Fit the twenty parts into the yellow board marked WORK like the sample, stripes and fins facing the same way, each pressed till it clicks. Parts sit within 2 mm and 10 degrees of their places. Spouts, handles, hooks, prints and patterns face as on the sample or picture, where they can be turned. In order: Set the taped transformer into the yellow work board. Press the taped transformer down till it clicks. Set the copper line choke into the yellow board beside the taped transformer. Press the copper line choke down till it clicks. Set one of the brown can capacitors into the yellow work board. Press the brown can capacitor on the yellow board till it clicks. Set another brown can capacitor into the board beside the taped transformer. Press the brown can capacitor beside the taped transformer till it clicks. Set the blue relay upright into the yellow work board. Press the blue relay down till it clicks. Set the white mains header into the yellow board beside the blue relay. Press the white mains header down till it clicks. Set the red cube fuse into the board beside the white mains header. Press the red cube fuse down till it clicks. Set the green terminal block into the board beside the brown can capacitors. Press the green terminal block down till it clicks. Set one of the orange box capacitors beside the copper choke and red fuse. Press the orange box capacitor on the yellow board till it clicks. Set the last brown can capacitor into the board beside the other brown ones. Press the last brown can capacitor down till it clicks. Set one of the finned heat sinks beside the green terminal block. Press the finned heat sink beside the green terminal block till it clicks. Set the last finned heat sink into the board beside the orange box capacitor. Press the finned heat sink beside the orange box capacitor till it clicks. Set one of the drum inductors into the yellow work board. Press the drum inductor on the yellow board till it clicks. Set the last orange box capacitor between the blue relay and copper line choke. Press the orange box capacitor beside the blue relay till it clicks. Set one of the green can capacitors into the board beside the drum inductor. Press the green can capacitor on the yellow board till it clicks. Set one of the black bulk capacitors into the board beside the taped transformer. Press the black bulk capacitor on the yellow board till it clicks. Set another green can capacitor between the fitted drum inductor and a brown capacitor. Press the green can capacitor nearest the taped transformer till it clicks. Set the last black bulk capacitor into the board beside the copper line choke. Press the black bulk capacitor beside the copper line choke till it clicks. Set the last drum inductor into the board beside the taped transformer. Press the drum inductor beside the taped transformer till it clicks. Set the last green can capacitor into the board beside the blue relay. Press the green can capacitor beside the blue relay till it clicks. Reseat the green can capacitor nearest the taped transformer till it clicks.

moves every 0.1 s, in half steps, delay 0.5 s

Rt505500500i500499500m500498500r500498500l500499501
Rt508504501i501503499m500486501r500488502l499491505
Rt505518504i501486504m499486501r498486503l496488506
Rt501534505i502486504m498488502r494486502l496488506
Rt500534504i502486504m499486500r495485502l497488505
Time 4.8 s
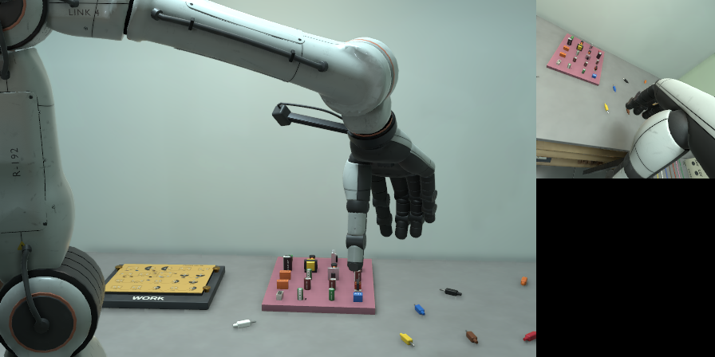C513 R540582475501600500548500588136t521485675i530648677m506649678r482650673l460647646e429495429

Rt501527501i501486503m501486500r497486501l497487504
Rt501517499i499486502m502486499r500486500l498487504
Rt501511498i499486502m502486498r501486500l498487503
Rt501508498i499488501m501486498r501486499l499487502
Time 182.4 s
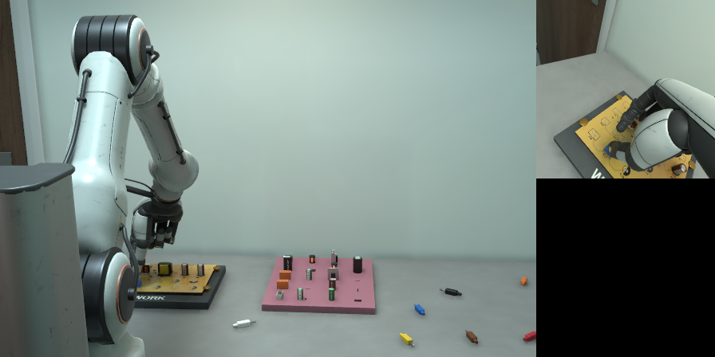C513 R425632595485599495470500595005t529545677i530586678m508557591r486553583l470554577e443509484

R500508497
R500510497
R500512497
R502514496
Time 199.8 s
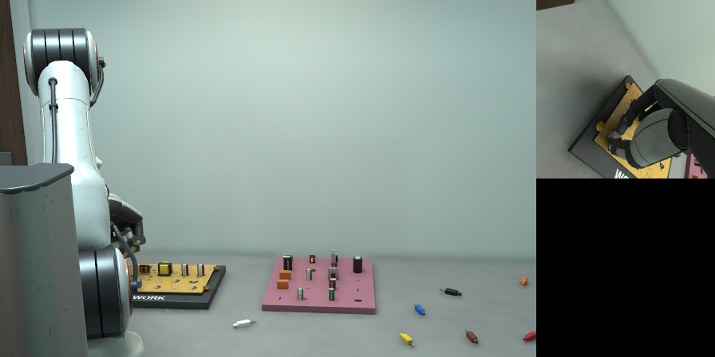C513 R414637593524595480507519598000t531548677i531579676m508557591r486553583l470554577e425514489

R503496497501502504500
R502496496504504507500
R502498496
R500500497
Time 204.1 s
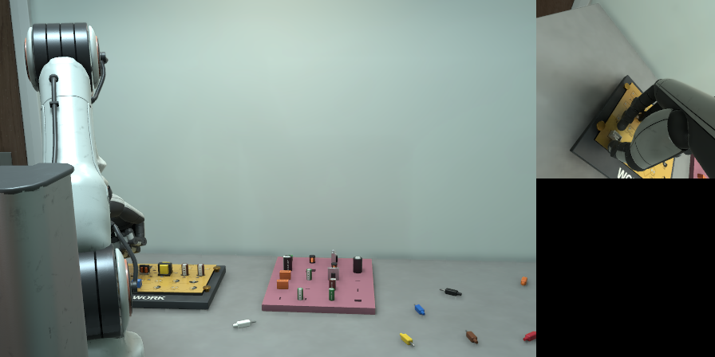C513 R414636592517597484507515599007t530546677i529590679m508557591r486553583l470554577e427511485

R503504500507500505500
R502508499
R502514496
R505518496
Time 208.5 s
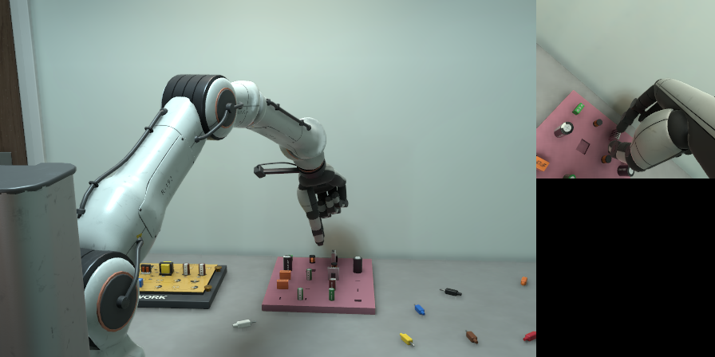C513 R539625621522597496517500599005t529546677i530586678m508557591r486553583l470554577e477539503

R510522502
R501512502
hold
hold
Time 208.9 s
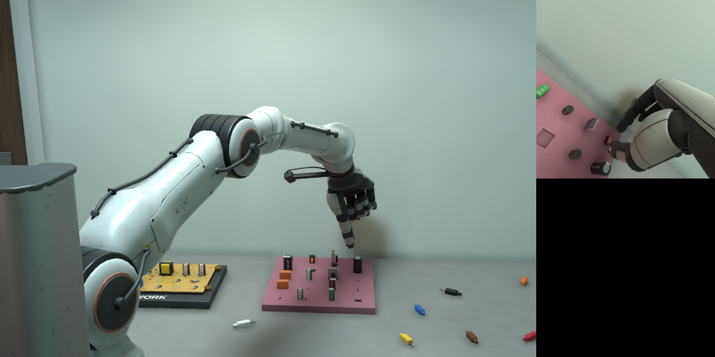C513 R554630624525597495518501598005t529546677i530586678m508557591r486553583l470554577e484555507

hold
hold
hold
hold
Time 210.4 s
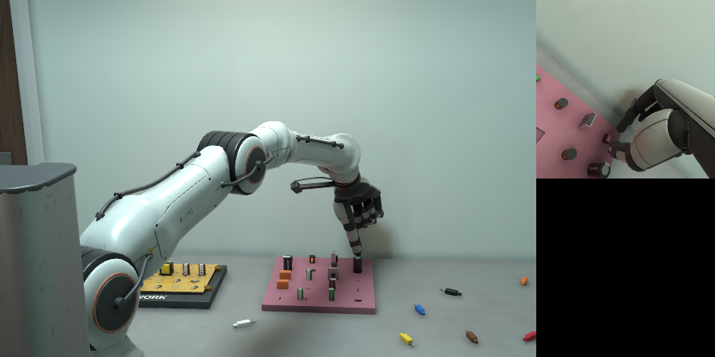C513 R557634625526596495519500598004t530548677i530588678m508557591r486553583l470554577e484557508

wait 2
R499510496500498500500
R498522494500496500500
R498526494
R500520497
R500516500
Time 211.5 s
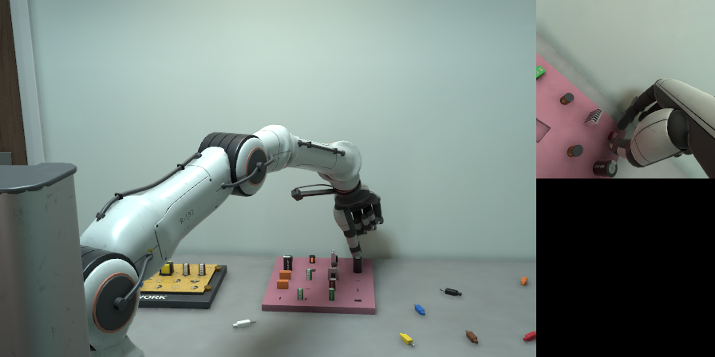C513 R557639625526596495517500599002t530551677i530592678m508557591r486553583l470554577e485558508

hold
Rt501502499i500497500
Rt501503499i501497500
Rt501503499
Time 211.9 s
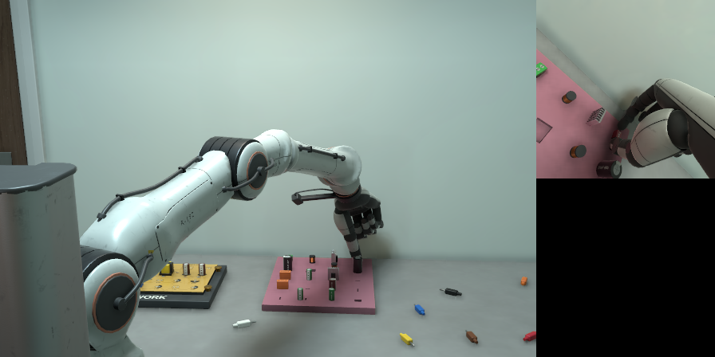C513 R557641625526596496517500599002t529551677i530591678m508557591r486553583l470554577e485559508

Rt501501500i501497500
Rt501500500i501497500
Rt501499501
Rt500498501i501497500
Rt500497501
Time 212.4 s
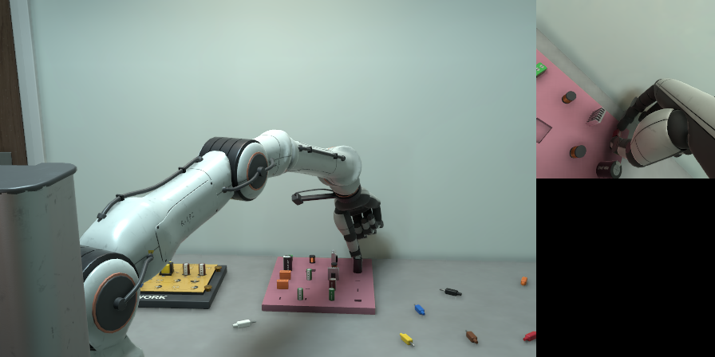C513 R557641625526596496517500599000t530553676i531590678m508557591r486553583l470554577e485560508

hold
hold
Rt501498500i500498500
Rt500497500
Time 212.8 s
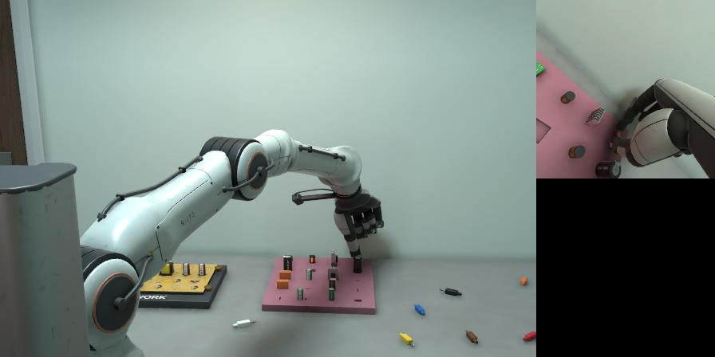C513 R557641625526596496517499599000t531552677i531588678m508557591r486553583l470554577e485560508

hold
Rt501506499i499497500
Ri498495499
Rt500506500
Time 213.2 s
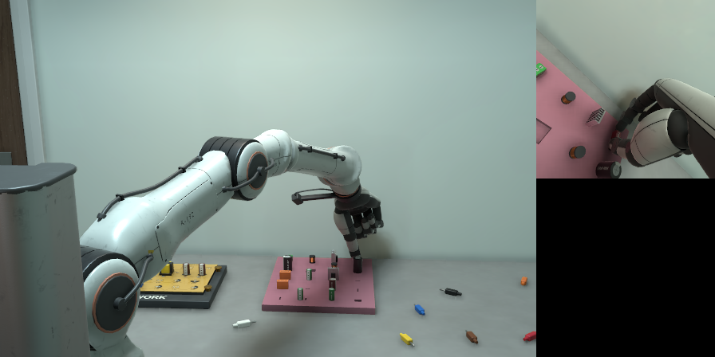C513 R557641625526596496517500599001t530550678i532587679m508557591r486553583l470554577e485560508

Rt501506500
Rt501507499
Rt502510498
Rt501509498
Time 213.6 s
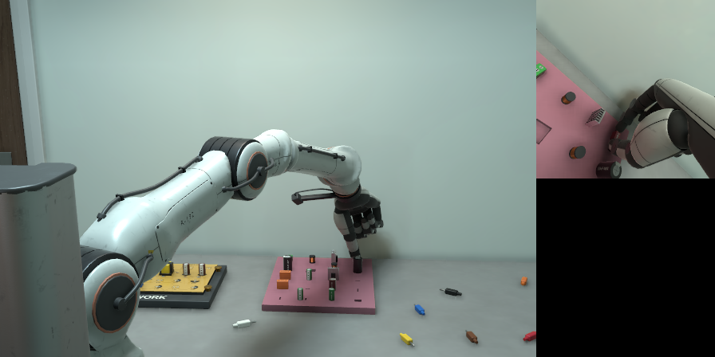C513 R557641625526596496517500599000t531551677i531585679m508557591r486553583l470554577e485559508

hold
R499502498502500499500t501508498i500495498
hold
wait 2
R500496500
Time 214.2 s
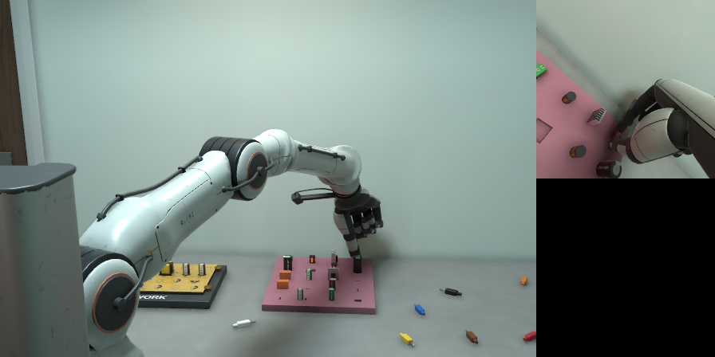C513 R556641625526596496517500599000t531553678i530586679m508557591r486553583l470554577e485560508

R500488500
R500476500
R499470498t502507498
R497482497
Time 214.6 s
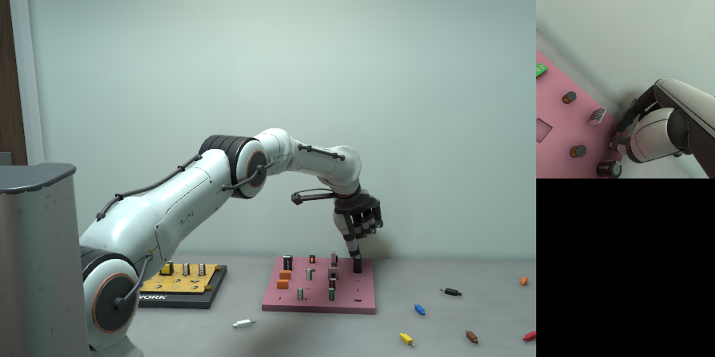C513 R556641625526596496517500599000t531553678i531586679m508557591r486553583l470554577e485559508

hold
hold
R500496497
hold
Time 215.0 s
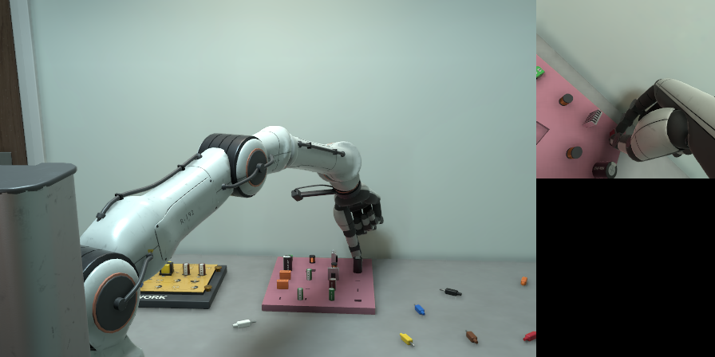C513 R557637625527596496517499599000t532560676i530581677m508557591r486553583l470554577e485557508

R499496496
R496498493
hold
hold
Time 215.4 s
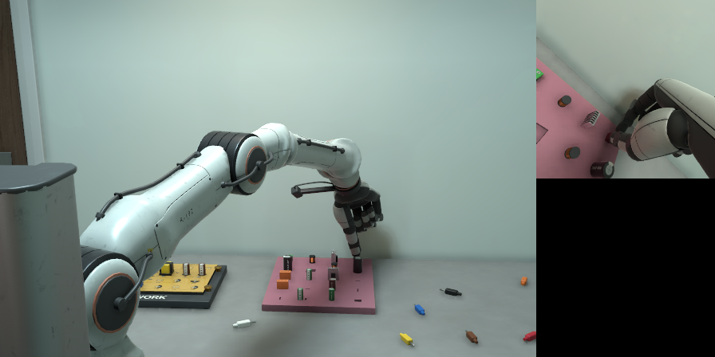C513 R557636625526596496517499599000t533560676i530581677m508557591r486553583l470554577e484557508

hold
Rt496491501i499507500
hold
Ri500508501
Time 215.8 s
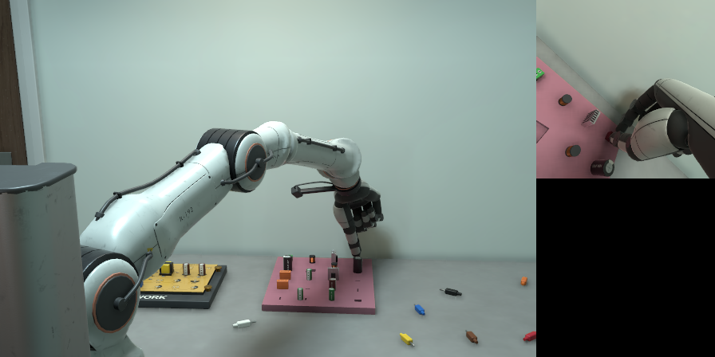C513 R556636624526596496517499599000t533560676i530581677m508557591r486553583l470554577e484555507

Ri500506501
Rt500499500
hold
hold
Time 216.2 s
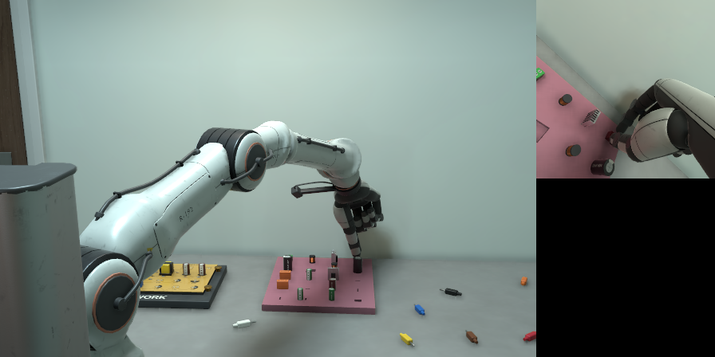C513 R556636624526596496517499599000t530554677i529586677m508557591r486553583l470554577e484556507

hold
hold
R500502497
R500506497
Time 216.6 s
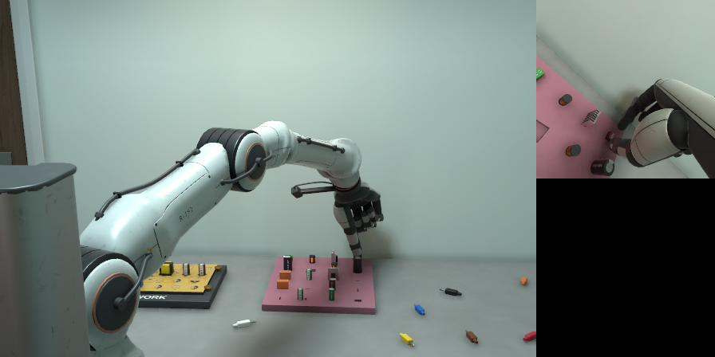C513 R556636624526596496517499599002t529551677i529592678m508557591r486553583l470554577e484556507

R499512498
R499516498
R499516498
R500510500
R498504501
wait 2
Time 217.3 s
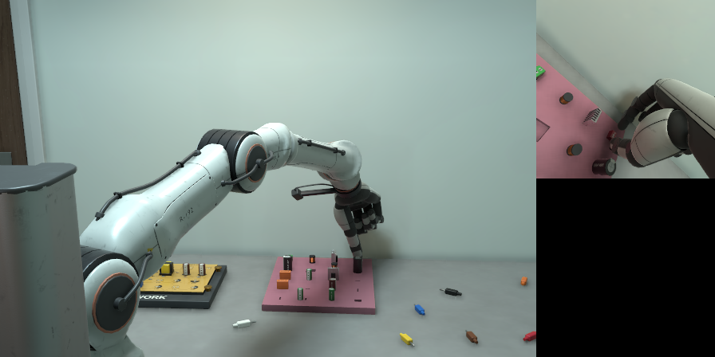C513 R557639624526596496517499599002t529551677i529592678m508557591r486553583l470554577e485557507

hold
hold
Rt501501500
hold
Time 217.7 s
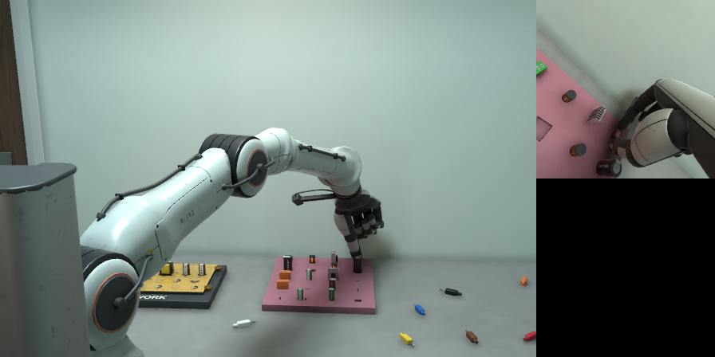C513 R557641625526596496517499599002t529551677i529592678m508557591r486553583l470554577e485558508

Rt501502500
Rt501502499
Rt501501499
Rt501499500
Rt501499500
Ri501500500
R499500496t501499500
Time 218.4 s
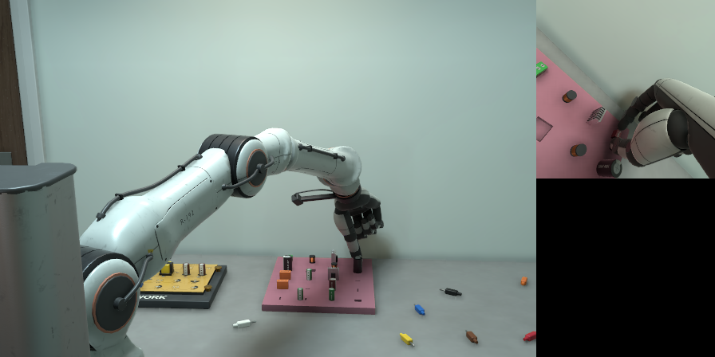C513 R557641625526596496517499599001t529552677i529592678m508557591r486553583l470554577e485558508

hold
R499500496
Rt501499501
Ri499499500
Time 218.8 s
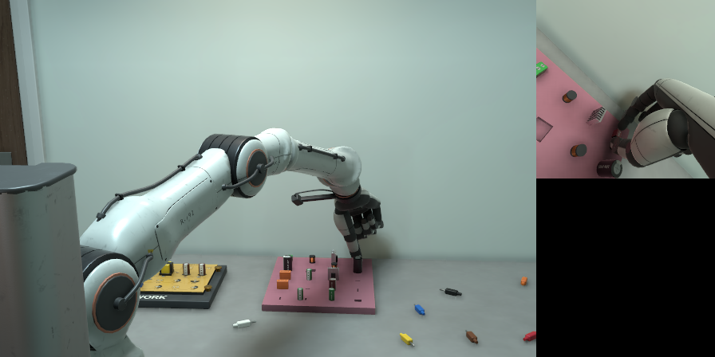C513 R557641625526596496517499599001t530552676i530592678m508557591r486553583l470554577e485558508

Ri499498500
R499500498498500501500t500497501i499499500
R499500498496500501500t500496501
R499500498493500501500t500495501i500501500
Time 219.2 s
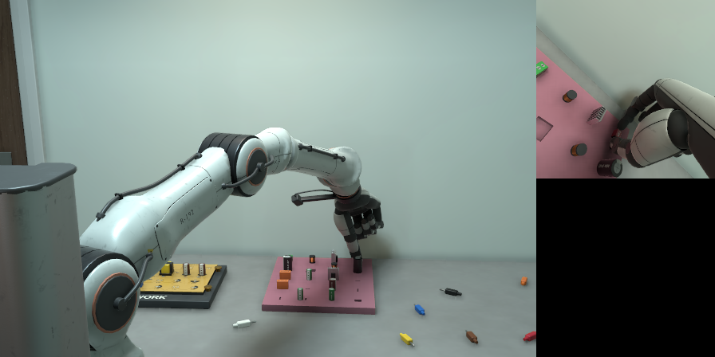C513 R557641625526596496517499599001t530552676i530592678m508557591r486553583l470554577e485558508

Ri501501500
Rt500498500i501502500
Rt499502500i502503501
Ri502503501
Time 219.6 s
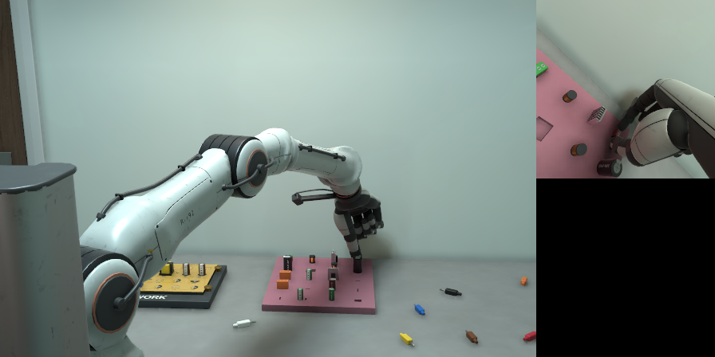C513 R557641625526596495517501599001t530552677i529590678m508557591r486553583l470554577e485560508

hold
Ri500503501
Ri499503501
Ri498503501
hold
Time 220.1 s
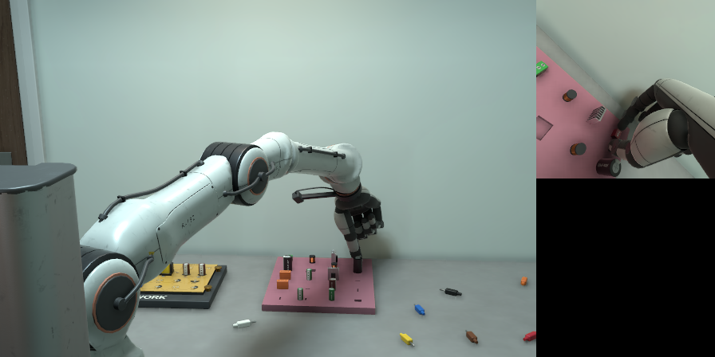C513 R557641625526596493517503599004t529549678i530591678m508557591r486553583l470554577e485562509

Rt500501499
Ri500497500
Ri502497500
hold
Ri501498500
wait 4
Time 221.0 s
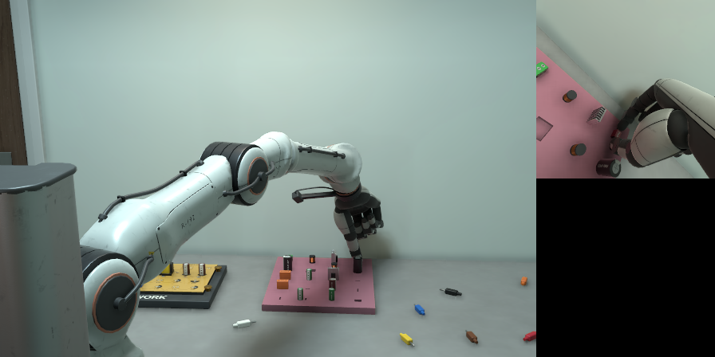C513 R557641625526596493517502599001t529551677i530589679m508557591r486553583l470554577e485562509

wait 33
R497502497507502499500
R497500497513504497500
R498498494
hold
Rt501500500
Rt501501500
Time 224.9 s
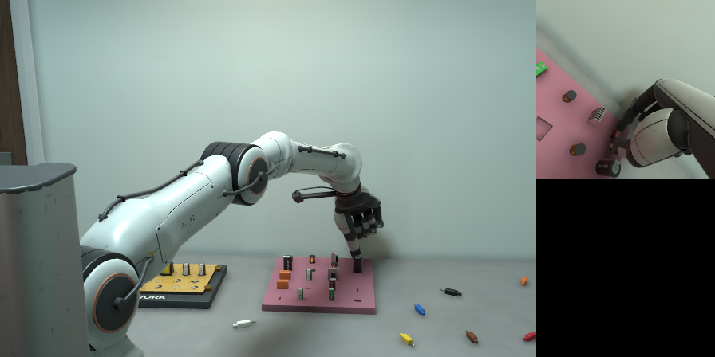C513 R557641625526596494517502599000t529551677i530589678m508557591r486553583l470554577e485560508

hold
Rt501502500
hold
hold
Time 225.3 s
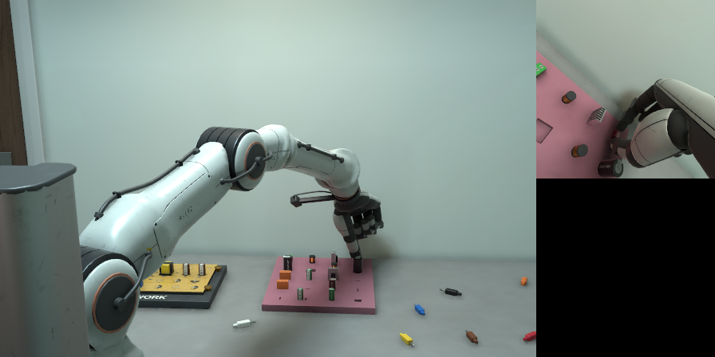C513 R557641625527596498519497598000t529551677i530588679m508557591r486553583l470554577e484555507

Ri500497500
Rt501500500i501497500
Rt501499500
Ri501496499
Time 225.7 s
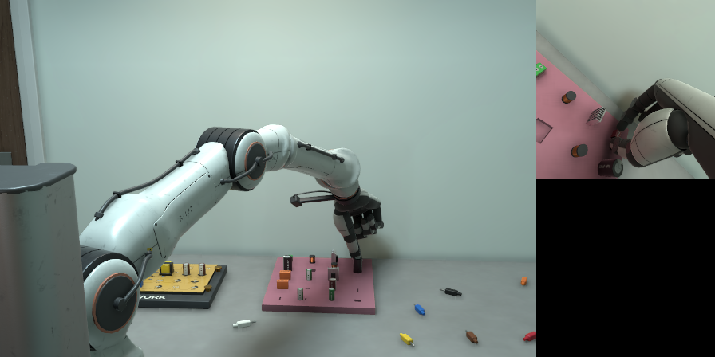C513 R557641625527596498519497598000t529552677i530589679m508557591r486553583l470554577e484555507

Rt501498500i500495499
hold
Rt501498500
Rt501500500
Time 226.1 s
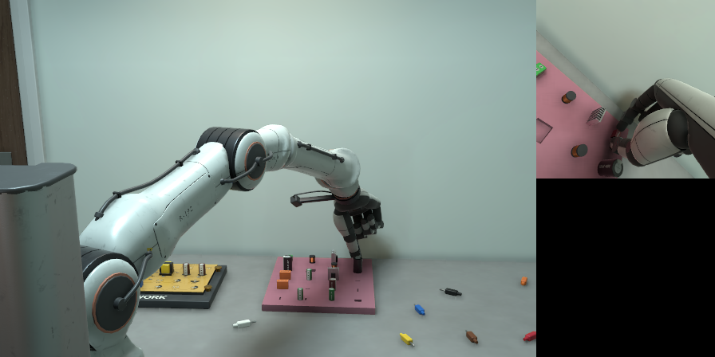C513 R557641625527596498519497598000t530552677i531587679m508557591r486553583l470554577e484555507

Rt501502499
R499498498501500502500t501504499
Rt502506499
Rt502507499
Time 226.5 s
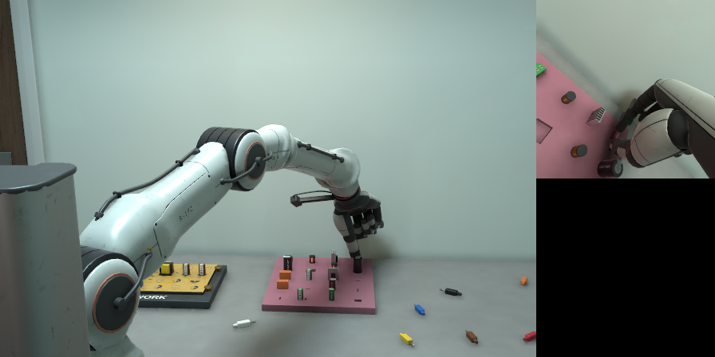C513 R557641625527596498519497598000t530550677i532585679m508557591r486553583l470554577e484555507

hold
hold
hold
Rt501503500
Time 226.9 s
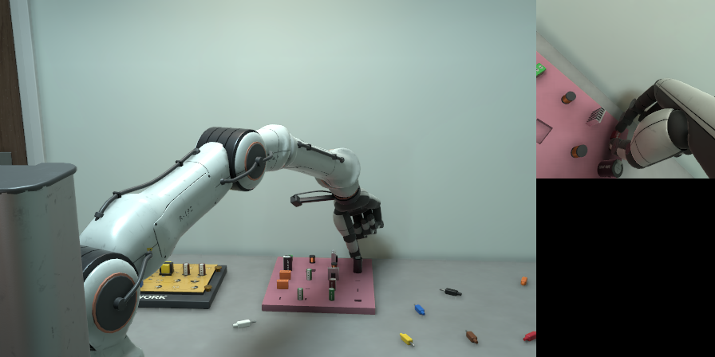C513 R557641625526597499519496598000t530550677i532584679m508557591r486553583l470554577e484555507

hold
hold
hold
R499502498
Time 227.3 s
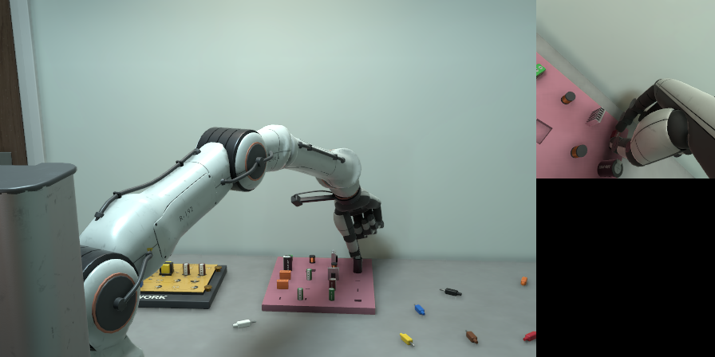C513 R557641625526597499519496598000t531552677i532586679m508557591r486553583l470554577e484555507

hold
hold
hold
R497500497
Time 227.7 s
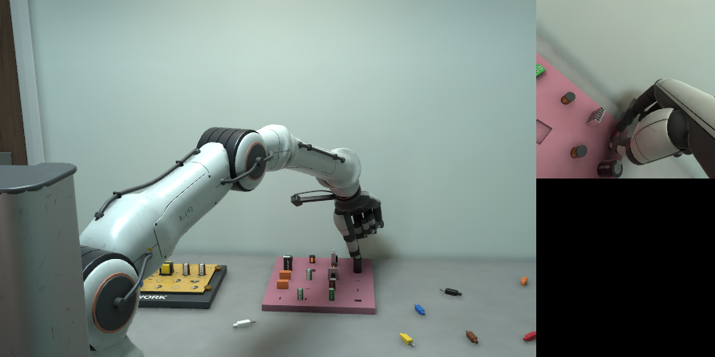C513 R557641625526597499519496598000t531552678i532586679m508557591r486553583l470554577e484555507

R497496497
R499490498
R499482498
R499474498t498498499
R499470498
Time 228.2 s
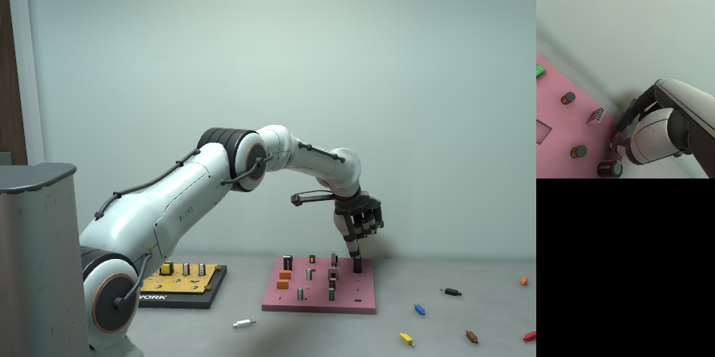C513 R557641625526597498519496598000t531552678i532586679m508557591r486553583l470554577e484555507

R499480498t499498499
Rt501500499
Rt501502499
Rt501505499i500498499
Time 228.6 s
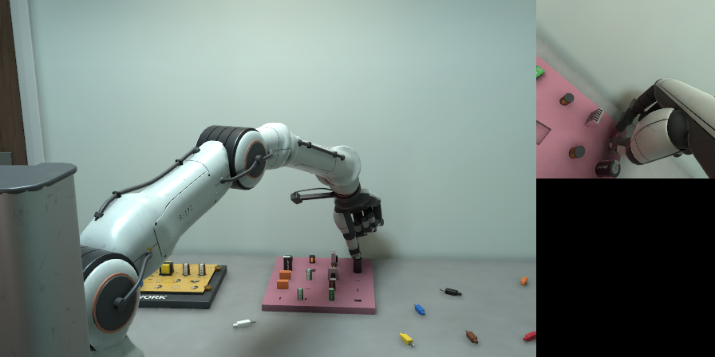C513 R556638625526596499519496598000t531551678i532585679m508557591r486553583l470554577e484554507

hold
hold
hold
hold
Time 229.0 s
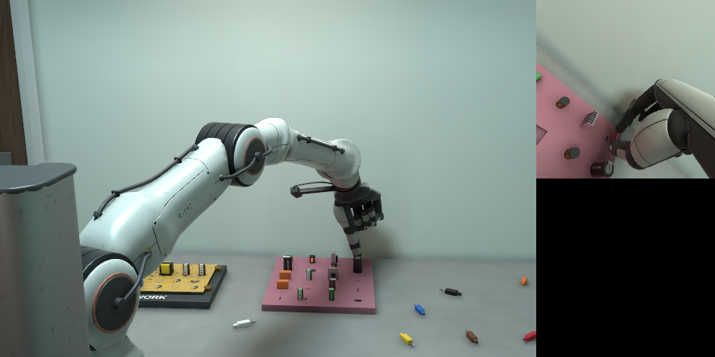C513 R556636625526596499519496598001t530548677i531584678m508557591r486553583l470554577e484553506

hold
hold
hold
hold
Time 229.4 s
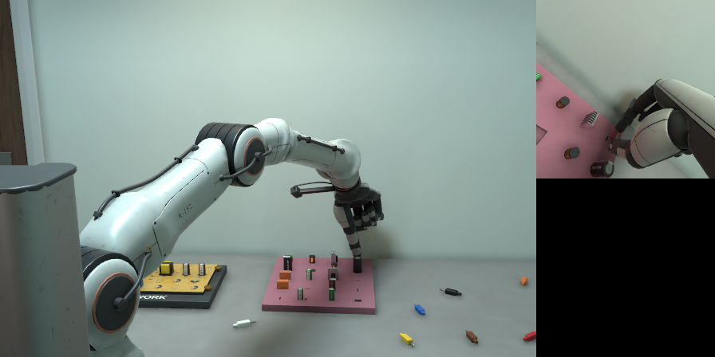C513 R556636625526597499519496598000t530550677i532584678m508557591r486553583l470554577e484553506

hold
hold
hold
R499482498t499501500
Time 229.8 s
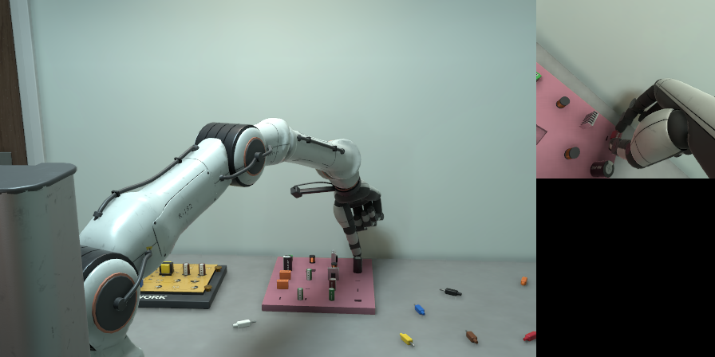C513 R556636625526597499519496598000t530550677i532584678m508557591r486553583l470554577e484553506

R495468497t501502501
R476458494502492499500t501502501
R450460490500484500500
R424466488497476500500t501504499
R406476485498470501500t501503499
R395486481498466501500
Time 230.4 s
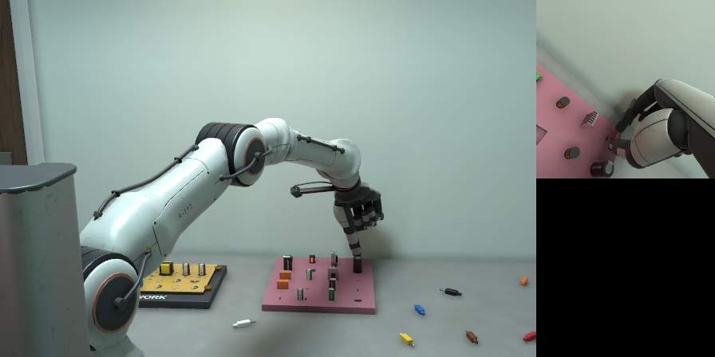C513 R557634625526596499519496598000t530549677i532584678m508557591r486553583l470554577e484552506

R393490478498466501500
R391496479498466501500
R392498481498464504500
R388500482498462504500
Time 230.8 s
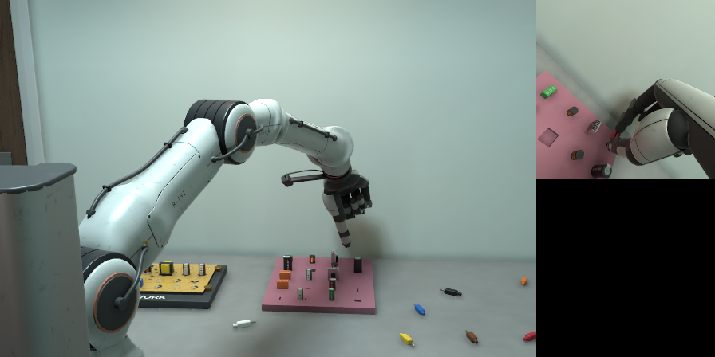C513 R544626623527596502505496600000t531550678i532584678m508557591r486553583l470554577e478537501

R392498481497464503500
R391498482497464503500
R394498482498466504500
R391500482498464504500
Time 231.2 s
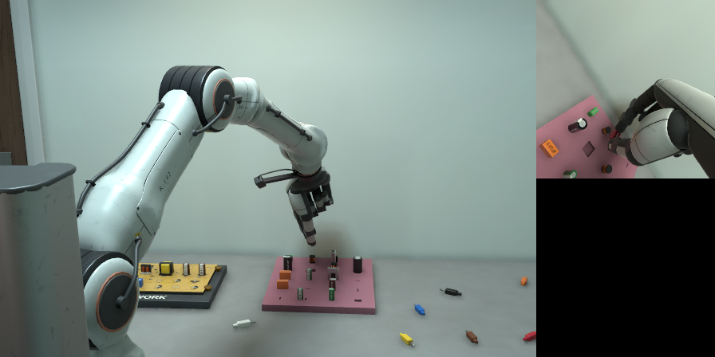C513 R521625619527596509479497598000t531550678i532584678m508557591r486553583l470554577e470526496

R390500480497464503500
R390498480497464503500
R392498481498464504500
R394498482500464503500
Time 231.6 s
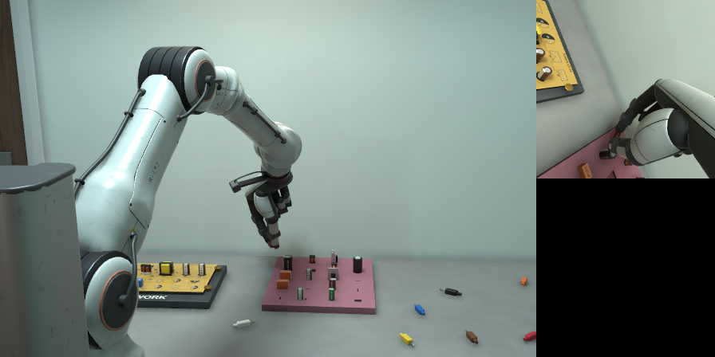C513 R497625616523596514454498589000t531550678i532584678m508557591r486553583l470554577e464520493

R394500482498464501500
R391498482498464501500
R394498482497464503500
R394500482497464503500
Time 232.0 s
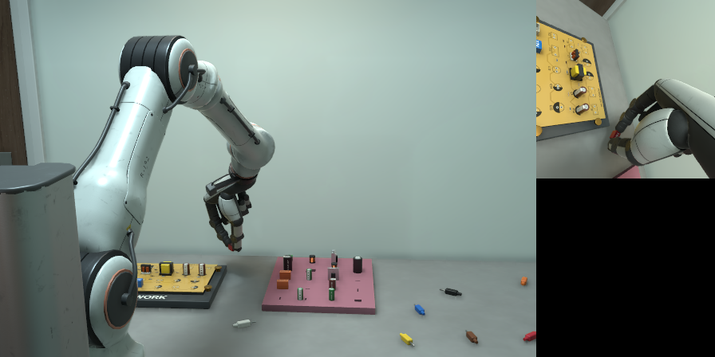C513 R474625612519596519432499573000t531550678i532584678m508557591r486553583l470554577e457516491

R396502482498466501500
R396506482498466501500
R402510483498466501500
R416516487498470501500
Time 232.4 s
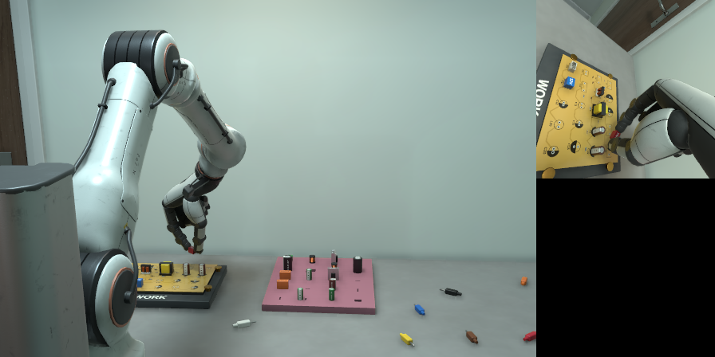C513 R450625609514596523415499553000t531550678i532584678m508557591r486553583l470554577e451515491

R433522488500476503500
R454532492500484503500
R476536494498492501500
R492530496
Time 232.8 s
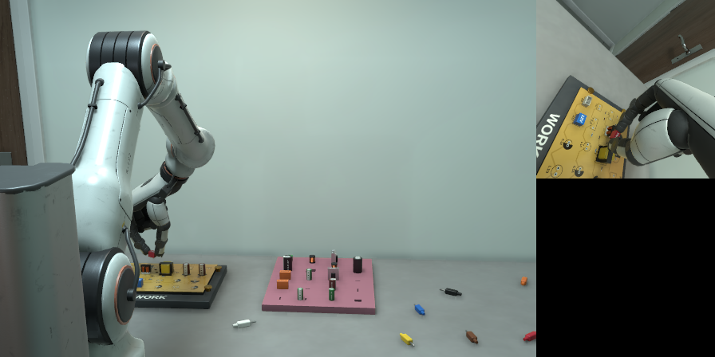C513 R427626605508597525404500529000t531550678i532584678m508557591r486553583l470554577e445516493

R497522497
hold
R503502497
hold
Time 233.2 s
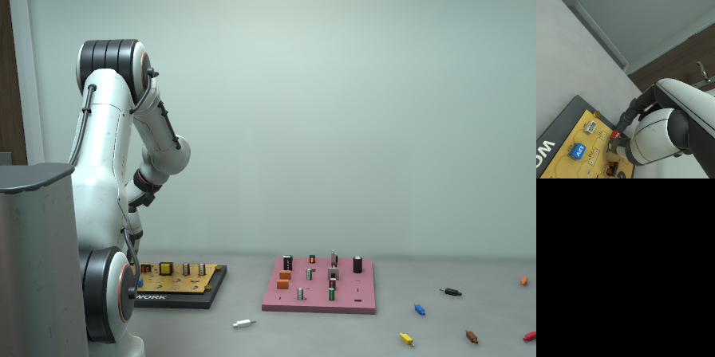C513 R413632603504597525401500513000t531550678i532584678m508557591r486553583l470554577e441520497

hold
hold
hold
hold
